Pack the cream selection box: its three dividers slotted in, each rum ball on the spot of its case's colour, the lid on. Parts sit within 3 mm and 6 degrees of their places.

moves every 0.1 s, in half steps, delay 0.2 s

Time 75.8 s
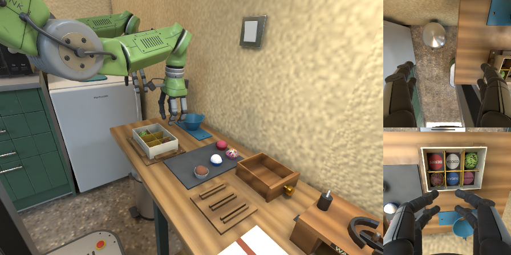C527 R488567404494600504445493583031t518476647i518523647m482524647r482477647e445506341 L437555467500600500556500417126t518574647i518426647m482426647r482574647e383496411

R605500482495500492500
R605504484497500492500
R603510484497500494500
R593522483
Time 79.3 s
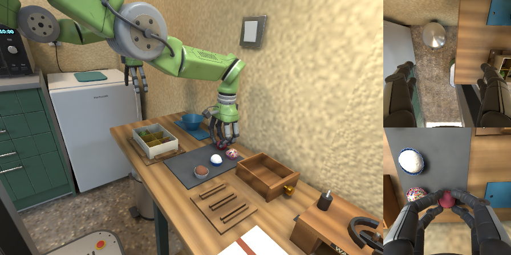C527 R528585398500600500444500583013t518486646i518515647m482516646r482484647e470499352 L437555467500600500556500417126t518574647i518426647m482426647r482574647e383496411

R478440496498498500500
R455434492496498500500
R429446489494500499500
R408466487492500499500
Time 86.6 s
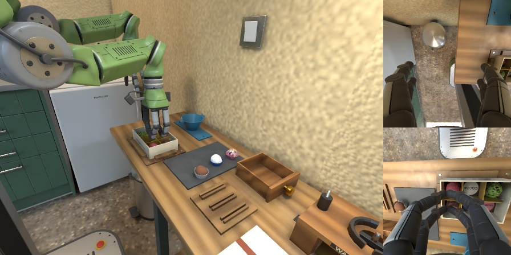C527 R476572389503599487444512582002t518490646i518508646m482509646r482492646e435508331 L436555467501600500556500417126t518574647i518426647m482426647r482574647e383496411

R605496488508500501500
R605498488510500501500
R605498488510500499500
R605498488508500499500
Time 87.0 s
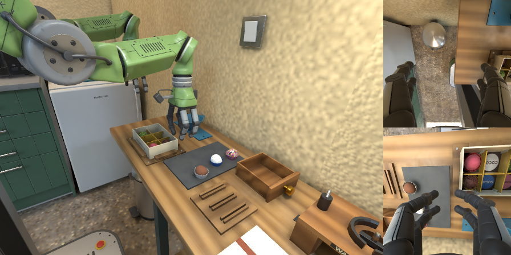C527 R501571386500600494444505583032t518476646i518524647m482524646r482476647e444507335 L437555467500600500556500417126t518574647i518426647m482426647r482574647e383496411

R603500488508500499500t500501500
R604502490506500499500r500501500
R598508491504500500500
R588514492
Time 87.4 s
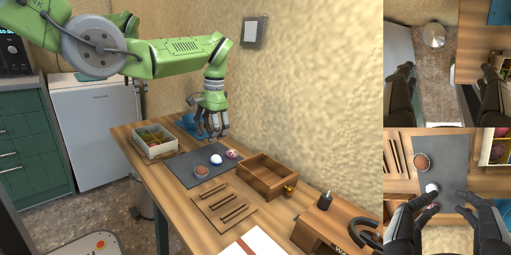C527 R521572385499600499444501583032t518476646i518524647m482524646r482476647e459504340 L437555467501600500556500417126t518574647i518426647m482426647r482574647e383496411

R562520494502500498500
R534522497
R512516497
hold
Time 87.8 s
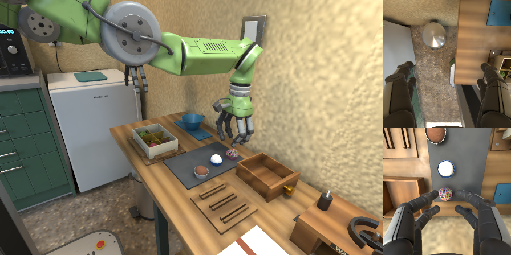C527 R535576384499600500444500583032t518477646i518524647m482524646r482477647e470499344 L437555467500600500556500417126t518574647i518426647m482426647r482574647e383496411

hold
hold
hold
R498512500
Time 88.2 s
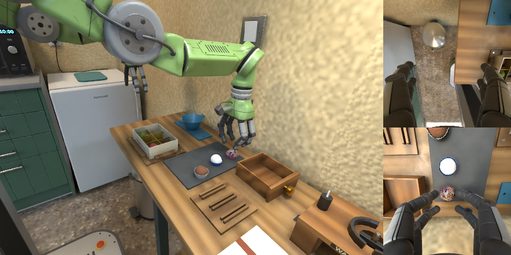C527 R535577383500600500444500583032t518477646i518524647m482524646r482477647e470499344 L436555467500600500556500417126t518574647i518426647m482426647r482574647e383496411

R498524500
R498532500
R498532498
R498526498
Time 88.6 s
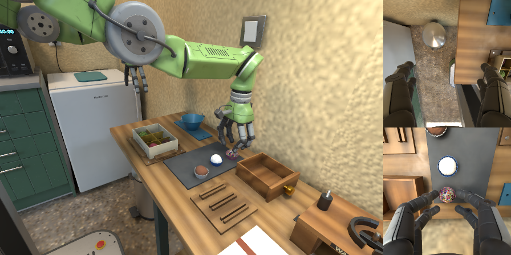C527 R535581384500600500444500583032t518477646i518524647m482524646r482477647e471500344 L437555467500600500556500417126t518574647i518426647m482426647r482574647e383496411

R498516498
R498506498
hold
hold
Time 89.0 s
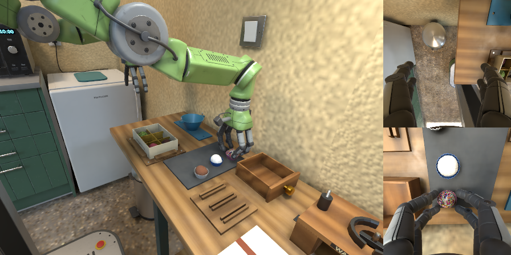C527 R535585384500600500444500583032t518477646i518524647m482524646r482477647e472500345 L437555467500600500556500417126t518574647i518426647m482426647r482574647e383496411

Rt500502500i500497500m500498500r500503500
Rt500508500i500492500m500492500r500509500
Rt500511500i500488500m500489500r500511500
Rt500503499i500495498m500495498r500505498
Rt500501500i500499500m500499500r500502500
